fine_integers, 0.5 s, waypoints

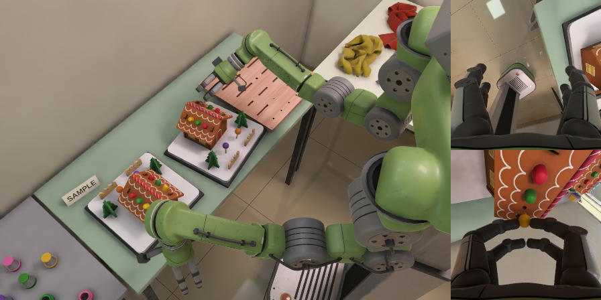R 651 -202 132, 54 62 -57, -24 76 60, 12, tips 18 -15 130, 18 13 130, -18 8 128, -18 -9 129. L 460 337 135, 0 0 -100, 74 -67 0, 126, tips 18 74 147, 18 -74 147, -18 -74 147, -18 74 147. Base. Camera 236 586 1100, 21 -52 -83, -92 -38 0
65127,-20171,13223,-366,23389,9104,1218,1812,-1536,13043,1842,1282,13048,-1842,822,12848,-1842,-855,12871,46015,33675,13548,28707,12705,-35,12610,1842,7400,14657,1842,-7407,14654,-1842,-7408,14654,-1842,7408,14653,0,0,0

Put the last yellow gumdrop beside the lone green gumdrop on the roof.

65255,-19582,12470,-297,23301,9051,0,1816,-1342,12884,1842,824,12858,-1842,797,12831,-1842,-869,12865,46005,33656,13558,28709,12706,-31,12610,1842,7400,14657,1842,-7409,14653,-1842,-7409,14653,-1842,7408,14653,1,-3,1
